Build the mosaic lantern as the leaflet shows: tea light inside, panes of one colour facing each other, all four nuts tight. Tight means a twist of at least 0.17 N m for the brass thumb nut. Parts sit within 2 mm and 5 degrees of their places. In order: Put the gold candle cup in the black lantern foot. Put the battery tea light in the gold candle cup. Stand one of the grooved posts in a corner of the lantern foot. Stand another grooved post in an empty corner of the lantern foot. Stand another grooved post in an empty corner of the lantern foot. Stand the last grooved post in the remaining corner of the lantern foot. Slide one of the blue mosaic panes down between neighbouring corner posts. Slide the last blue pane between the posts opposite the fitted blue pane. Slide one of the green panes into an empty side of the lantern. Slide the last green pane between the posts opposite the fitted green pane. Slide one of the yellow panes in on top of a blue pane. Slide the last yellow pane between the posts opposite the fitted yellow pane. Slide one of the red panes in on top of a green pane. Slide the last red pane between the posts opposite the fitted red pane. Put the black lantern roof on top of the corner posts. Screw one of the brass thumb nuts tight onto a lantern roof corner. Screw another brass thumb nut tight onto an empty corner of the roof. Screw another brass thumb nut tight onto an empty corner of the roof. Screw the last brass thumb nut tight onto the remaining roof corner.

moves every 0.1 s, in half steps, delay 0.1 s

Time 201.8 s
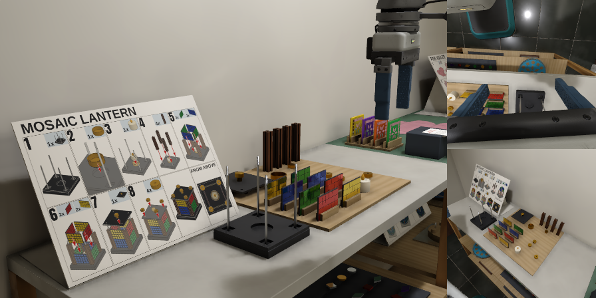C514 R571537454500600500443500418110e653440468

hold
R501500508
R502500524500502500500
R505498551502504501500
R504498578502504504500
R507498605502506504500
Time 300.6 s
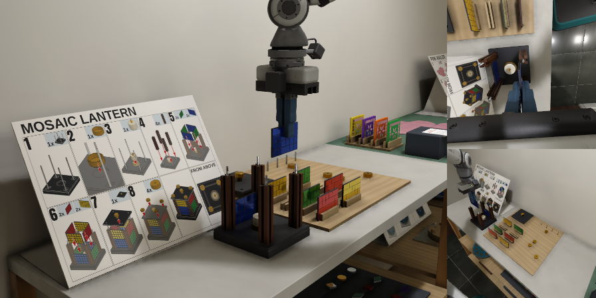C514 R529552478500600500573500432003e612455472

R495522494
R500514500
hold
hold
hold
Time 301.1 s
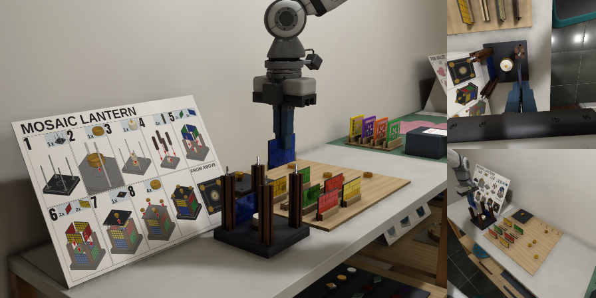C514 R528556476500600500573500432003e611456472

R500506500
R500516500
R500526500
R500530500
R500528500
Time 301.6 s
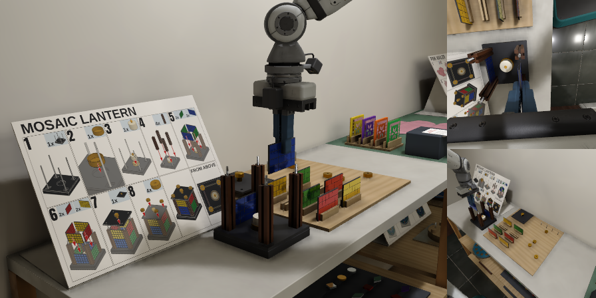C514 R528560476500600500573500432003e609458472

R502520501
R500512500
R500506500
hold
hold
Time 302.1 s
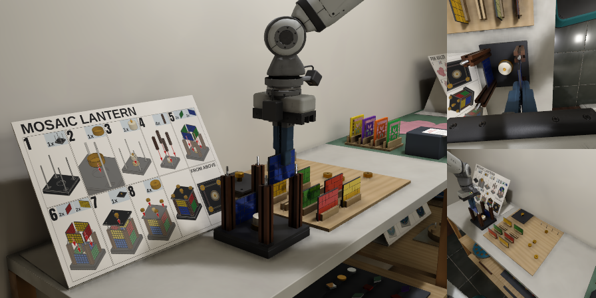C514 R528564476500600500573500432003e607459472

hold
R500512500
R500526500
R500544500
R500558500
R503568500
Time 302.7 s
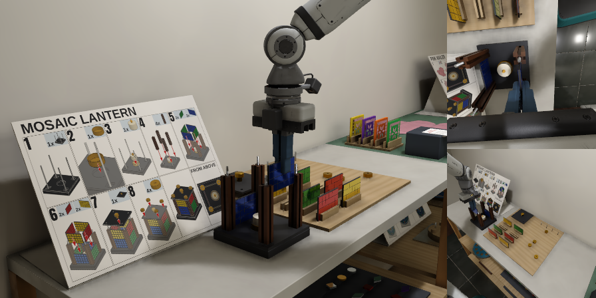C514 R528571476500600500573500432003e604461472

R503570500
R500564500
R500558500
R500544500
R500530500
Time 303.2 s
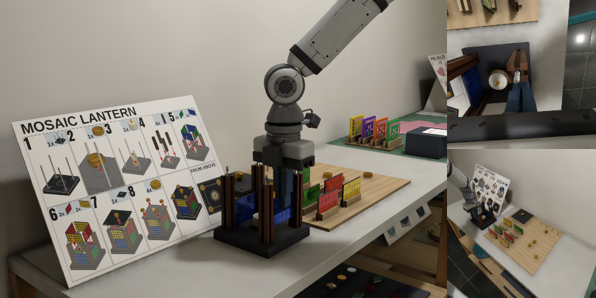C514 R528587476500600500573500432003e596468473

R500516500
R500510500
hold
hold
R500502500498500499515
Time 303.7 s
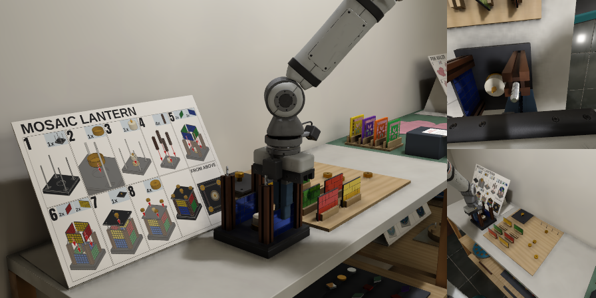C514 R528591476500600500573500432003e595469473

hold
hold
hold
hold
hold
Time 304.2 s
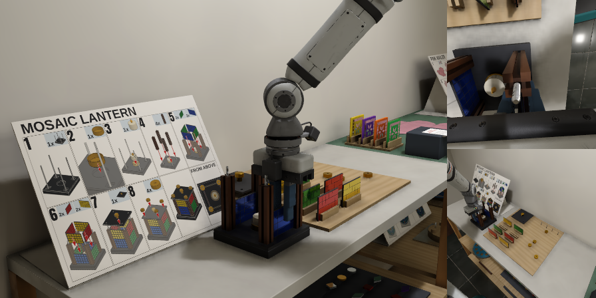C514 R528591476501600499573499432018e595470473

hold
R503488500
R503474500
R500452500
R497432500
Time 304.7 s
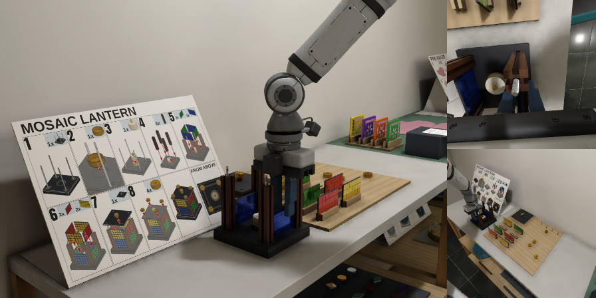C514 R528586476500600499573499432018e597467473

R500412500
R502402501
R502402504
R504412511
R514438528
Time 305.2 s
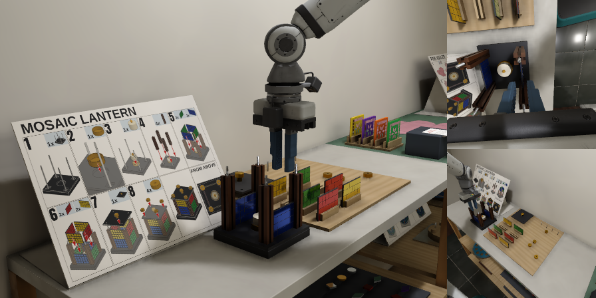C514 R528562477500600499573499432018e608458473

R526468549
R539504574
R549530591503500500500
R554548602
R554554602
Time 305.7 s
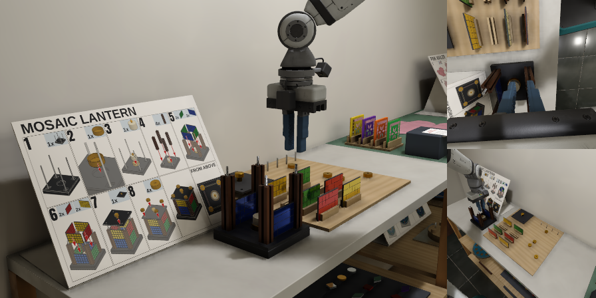C514 R537563494500600500573500432018e613455478

R549560591500500500500
R541564575
R529564551
R517560530
R508546513
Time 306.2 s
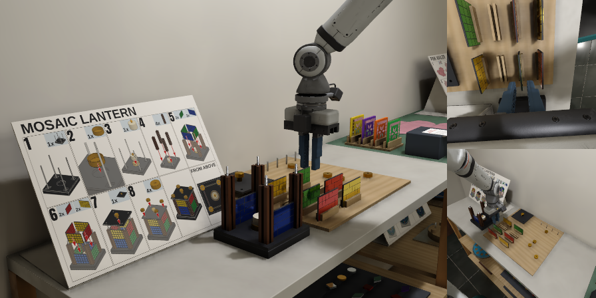C514 R548580514500600499573499432018e611458490

R503530502
R501514498
hold
hold
R500508500
R500518500
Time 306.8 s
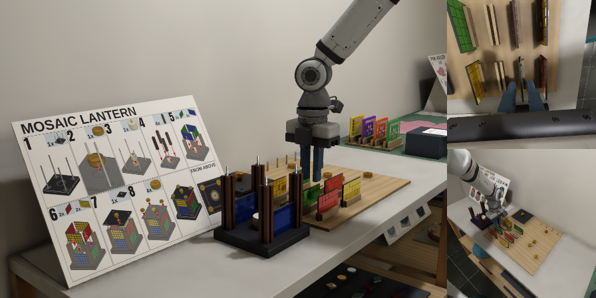C514 R548584514500600500573500432018e609460491

R500532500
R500540500
R500538500
R500528500
R502516501
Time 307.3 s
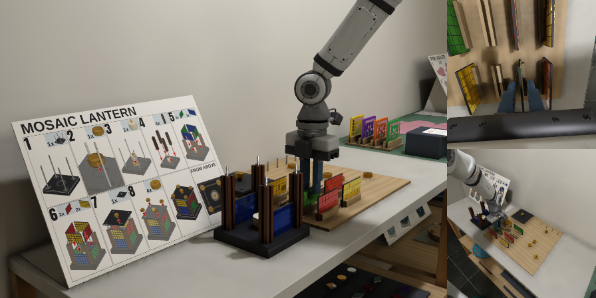C514 R548593514500600500573499432018e604464493

hold
R500502500
R500500500500500500482
hold
hold
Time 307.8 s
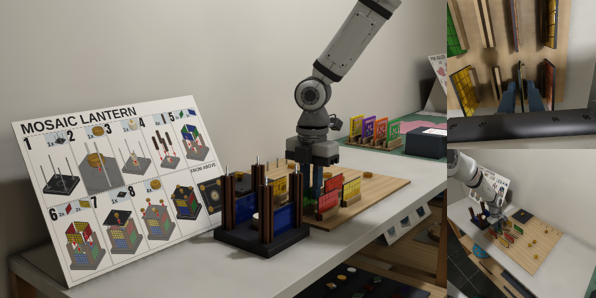C514 R548594514500600500573500432016e604465493

hold
hold
hold
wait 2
R501488498
R501474498
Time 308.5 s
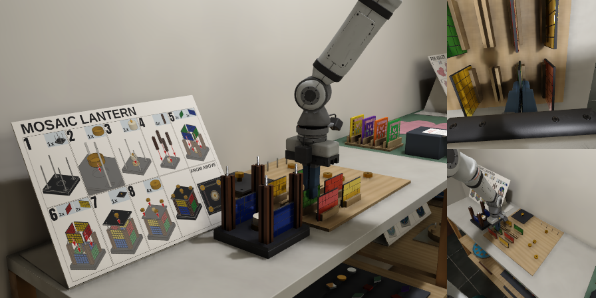C514 R548594514500600500573500432003e604465493

R500450500
R500430500
R500410500
R498400499
R495398496500504500500
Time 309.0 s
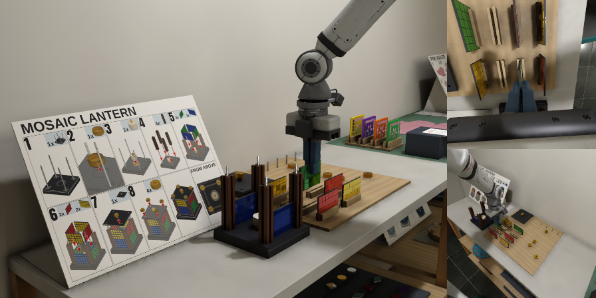C514 R548575514500600500573500432003e614456489

R492404491500510500500
R480420477500526500500
R464436461500544500500
R446456442500564500500
R434470428500578500500
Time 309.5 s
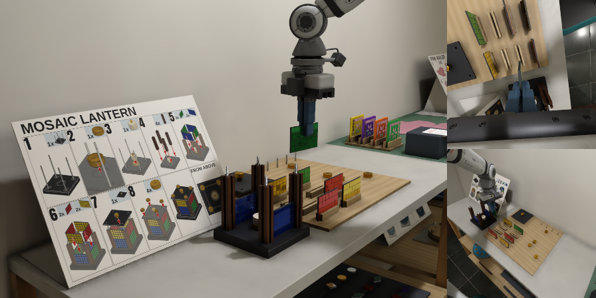C514 R541555506500600500549500413003e619452483

R428478422498586499500
R426480418499590502500
R426482418499592502500
R426484418499592502500
R431490426499586502500
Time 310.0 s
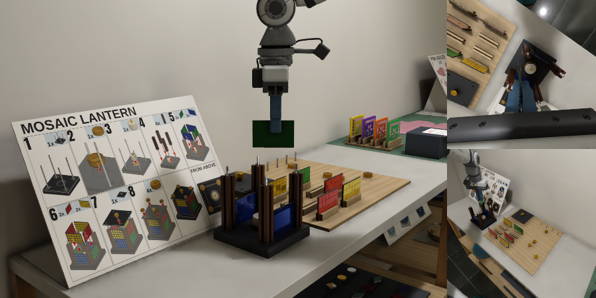C514 R522550485501600500472500404003e607459476

R439502435499576502500
R457516451499556502500
R471526466499538502500
R485528484499520502500
R495524494
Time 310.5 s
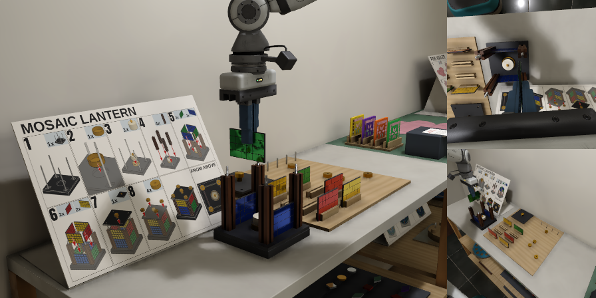C514 R511554474500600500433500426003e599465472

R500512500
R502504501
hold
hold
R500506500
R500514500
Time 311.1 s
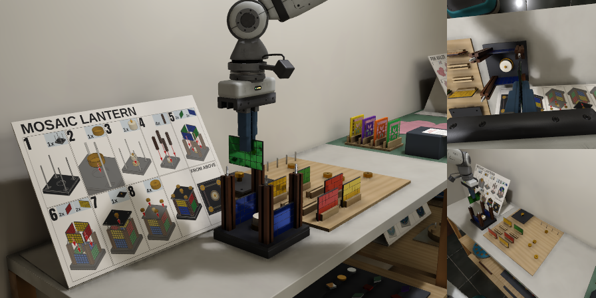C514 R511556474500600500432500427003e598466471

R500524500
R500530500
R501526498
R500520500
R500512500
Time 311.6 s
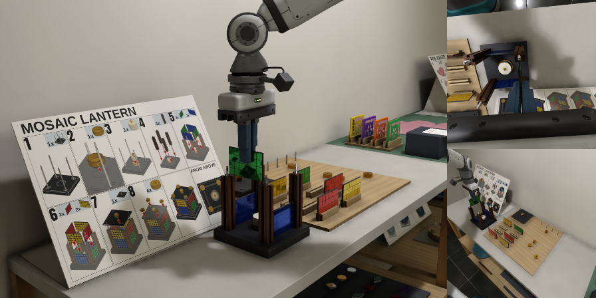C514 R511563474500600500432500427003e596468471

R502506501
hold
R501500498
R500500500
R500500500
R500500500
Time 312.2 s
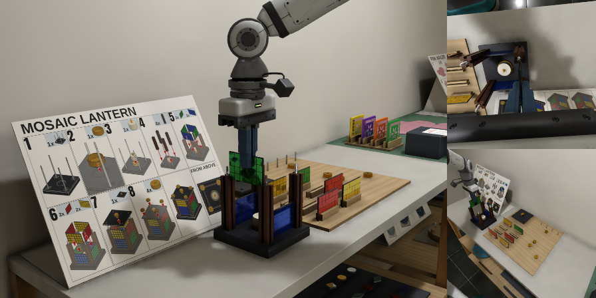C514 R511564474500600500432500427003e596469471

R500510500
R500524500
R500544500
R502558501
R500568500
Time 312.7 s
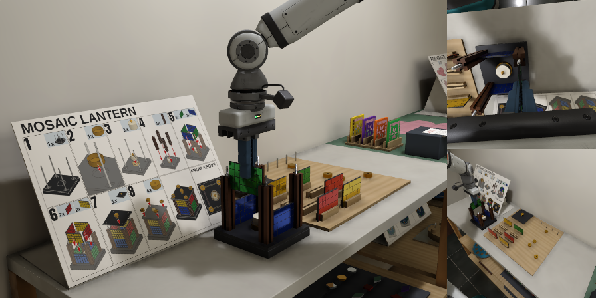C514 R511572474500600500432500427003e593471471

R500568500
R501566498
R503558500
R500544500500500500500
R500530500
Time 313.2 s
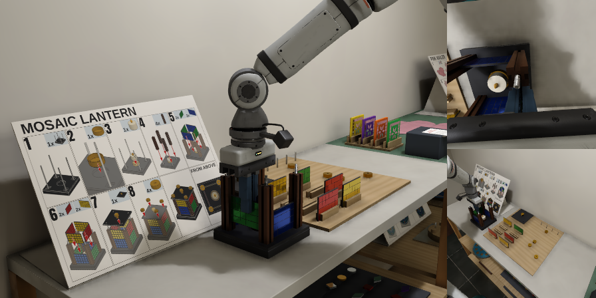C514 R511588474500600500432500427003e588478472

R500518500
R503510500
R500504500
hold
hold
R500502500500500500515
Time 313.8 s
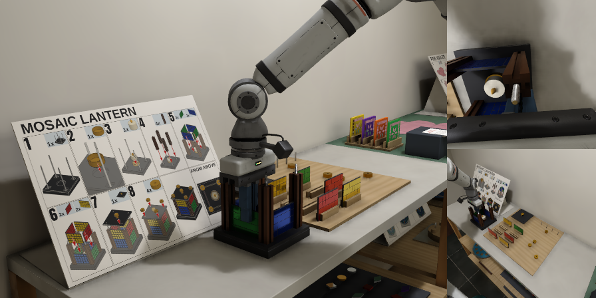C514 R511591474500600500432500427003e586479472

hold
hold
hold
hold
hold
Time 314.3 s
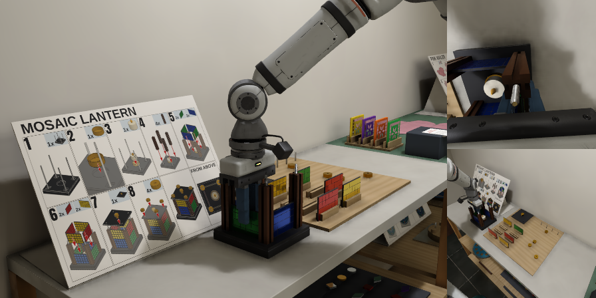C514 R511591474500600500432500427018e586480472

R500488500
R500476500
R500456500
R502440501
R503422502500502500500
R507416508500506500500
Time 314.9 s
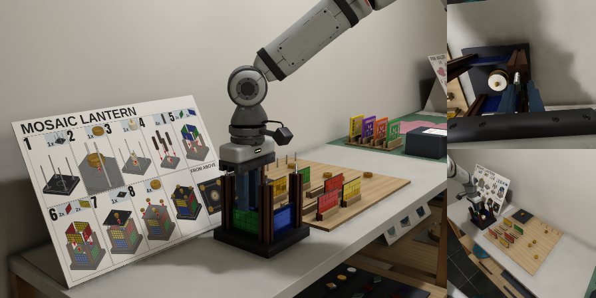C514 R511581474500600500432500427018e591474472

R517426520500514500500
R531448535500524500500
R551474555500538500500
R565494573500548500500
R577506584500556500500
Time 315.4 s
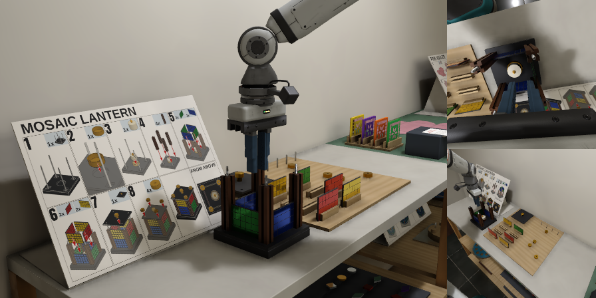C514 R519567483500600500417499444018e601463477

R579514591501560498500
R577518594501564498500
R569520599500564500500
R557518605500564500500
R545518611500564500500
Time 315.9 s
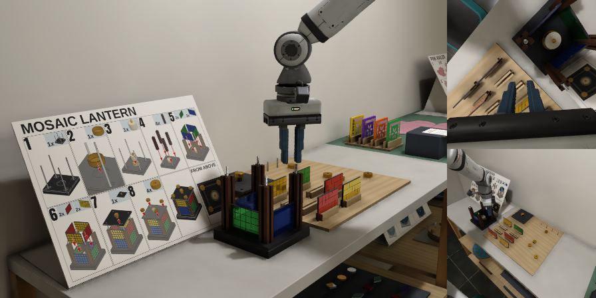C514 R539572508500600499400500496018e611458488

R530520617501566498500
R522522618501566498500
R518524613501562498500
R515528604500556500500
R512532581502544501500
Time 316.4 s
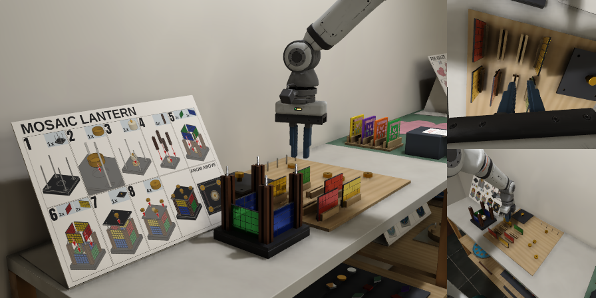C514 R546577537500600499414501552018e610464503

R508534556502532501500
R506528529503518500500
R503520512
R500510503
R500502500500500500500
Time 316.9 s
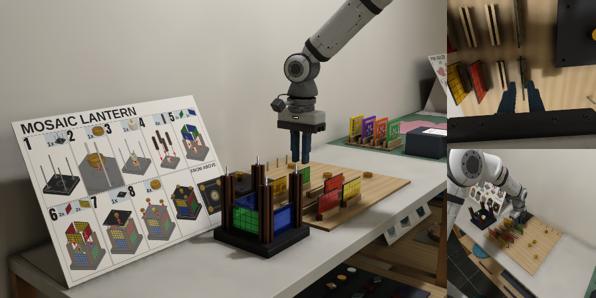C514 R547584548500600500427500568018e608468508

R500500500
hold
hold
R498506499
R498516499
R498530499
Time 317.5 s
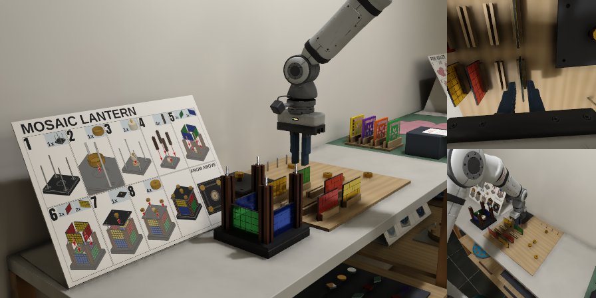C514 R547585548500600500427500568018e607469509

R500538500
R500538500
R500528500
R500516500
R500506500
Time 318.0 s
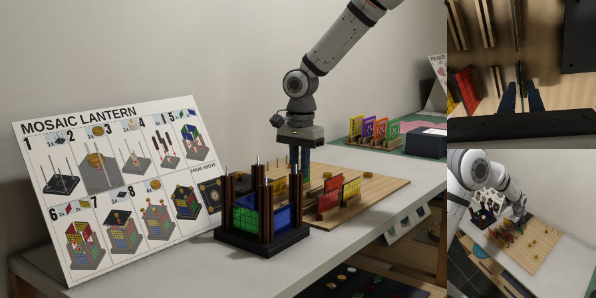C514 R547594548500600500427500568018e604473510

hold
R501500498500500500482
hold
hold
hold
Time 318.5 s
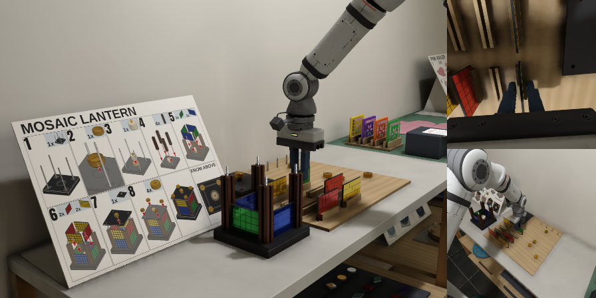C514 R547594548500600500427500568008e604473510

hold
hold
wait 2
R500488500
R500474500
R498454499
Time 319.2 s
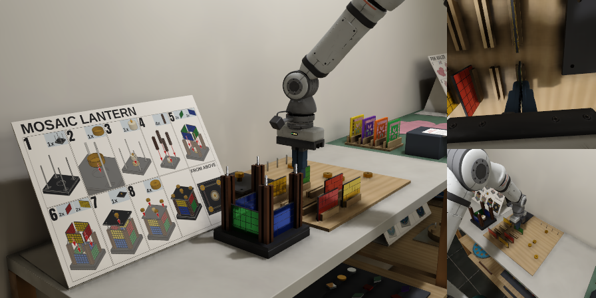C514 R547592548500600500427500568003e604472510

R498438493500496500500
R493426480500482500500
R487424460500468500500
R479430434500450500500
R472440414500432500500
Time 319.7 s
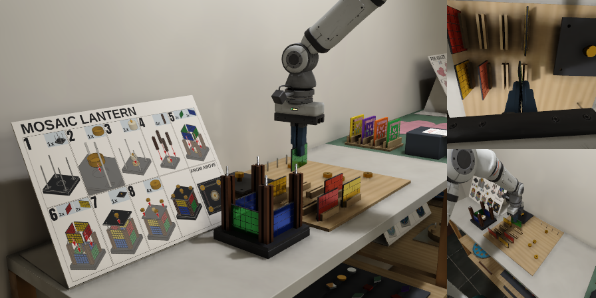C514 R544574540500600500414500550003e610463502

R465448399498420499500
R463450393498414499500
R462452390498412499500
R462452390500412500500
R463456393498414499500
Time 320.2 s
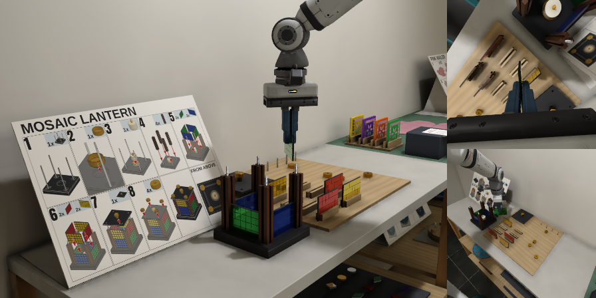C514 R535561512500600500403500476003e611458487

R466460398498420499500
R472474414498432499500
R479486434499448502500
R487498460499468502500
R493504480500484500500
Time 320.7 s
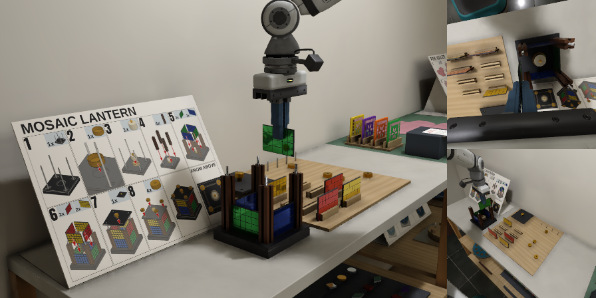C514 R528555492500600500430500429003e610457479

R496504492500494500500
hold
hold
hold
R502506501
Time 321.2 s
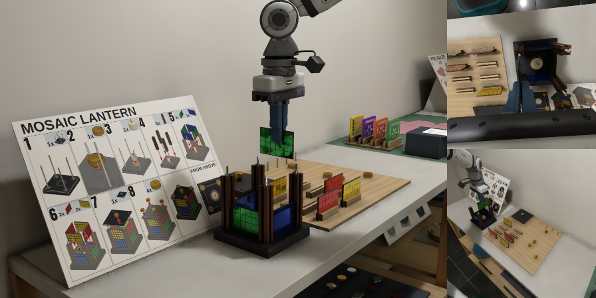C514 R527556491500600500432500427003e610457478

R502516501
R502526501
R501530498
R501526498
R500518500
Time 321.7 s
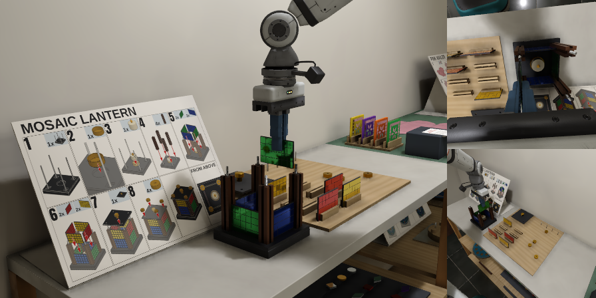C514 R528562491500600500431500427003e607459479

R502512501
R500508500
hold
R500500500
hold
hold
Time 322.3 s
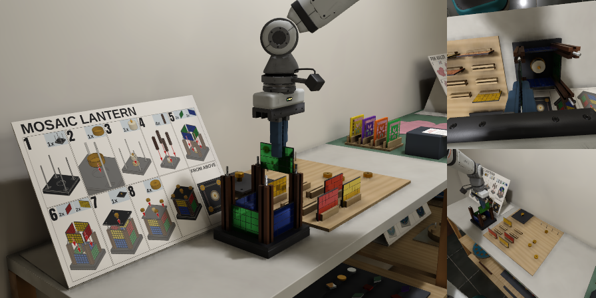C514 R528564492500600500431500427003e607460479

R500510500
R500524500
R501544498
R500558500
R500568500
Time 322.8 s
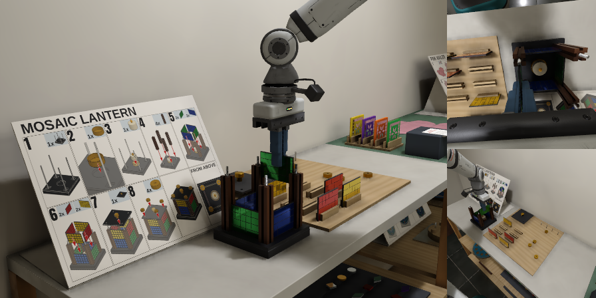C514 R528572491500600500431500427003e603462479

R500568500
R501566498
R501560498
R500544500
R500530500
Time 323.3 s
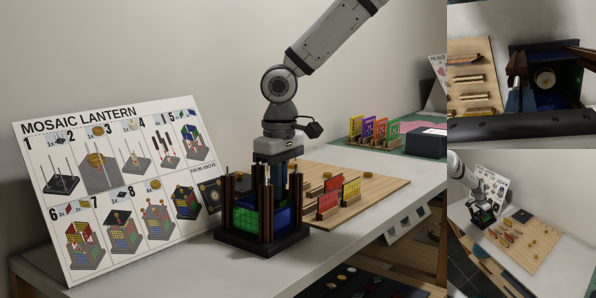C514 R528588491501600500431500427003e597468480

R502516501
R502510501
R500504500
hold
hold
R500502500500500500515
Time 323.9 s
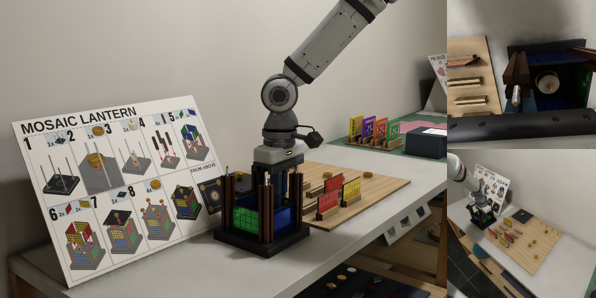C514 R528591492500600500431500427003e595470481

hold
hold
hold
hold
hold
hold
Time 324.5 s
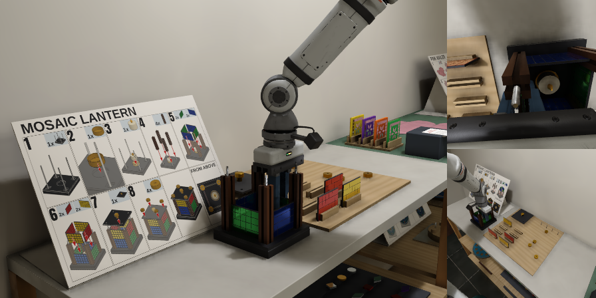C514 R528591492500600500431500427018e595470481

hold
R500488500
R500476500
R503460502500504500500
R507450508500510500500
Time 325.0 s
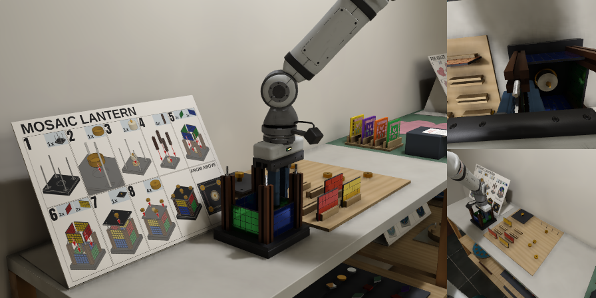C514 R528587492500600500431500428018e597468480

R516448519500526500500
R526456529500544500500
R535472541498562499500
R537488550500576500500
R533498559500584500500
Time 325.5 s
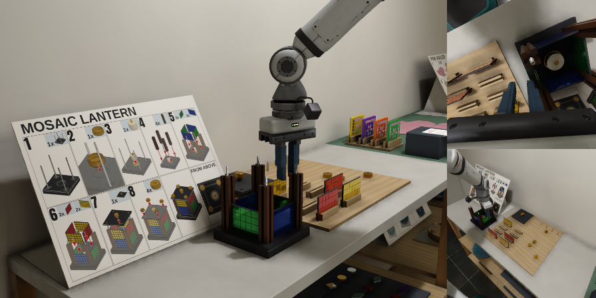C514 R535578500500600500407500464018e605462484

R521500566500586500500
R501502573500586500500
R483504577500586500500
R470506577500582500500
R468512573500574500500
